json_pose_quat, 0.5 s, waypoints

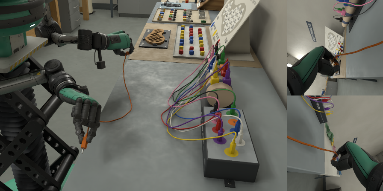R 342 -288 75, 14 -75 -65, 90 -18 40, 0, tips 15 37 124, 16 57 125, 7 45 63, -10 43 56, -22 42 51. L 344 255 94, 10 74 -67, -89 -23 -39, 1, tips 16 -35 124, 16 -57 125, 6 -45 63, -10 -42 56, -22 -42 51. Base. Camera 555 -814 508, -12 86 -49, 99 14 1
{"right": {"position": [0.342, -0.288, 0.075], "rotation": [0.383, 0.750, 0.512, -0.167], "gripper": 0.000, "thumb": [0.015, 0.037, 0.124], "index": [0.016, 0.057, 0.125], "middle": [0.007, 0.045, 0.063], "ring": [-0.010, 0.043, 0.056], "little": [-0.022, 0.042, 0.051]}, "left": {"position": [0.344, 0.255, 0.094], "rotation": [0.369, -0.765, 0.499, 0.172], "gripper": 0.001, "thumb": [0.016, -0.035, 0.124], "index": [0.016, -0.057, 0.125], "middle": [0.006, -0.045, 0.063], "ring": [-0.010, -0.042, 0.056], "little": [-0.022, -0.042, 0.051]}, "base": [0.000, 0.000, 0.000]}

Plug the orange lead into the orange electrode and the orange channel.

{"right": {"position": [0.399, -0.242, 0.122], "rotation": [0.230, 0.796, 0.557, -0.061], "thumb": [0.019, 0.066, 0.110], "index": [0.022, 0.029, 0.110], "middle": [0.007, 0.044, 0.063], "little": [-0.021, 0.041, 0.051]}, "left": {"position": [0.401, 0.214, 0.159], "rotation": [0.218, -0.805, 0.547, 0.065], "gripper": 0.000, "thumb": [0.018, -0.048, 0.120], "index": [0.018, -0.044, 0.121], "middle": [0.006, -0.044, 0.063], "ring": [-0.010, -0.043, 0.056], "little": [-0.021, -0.041, 0.051]}}
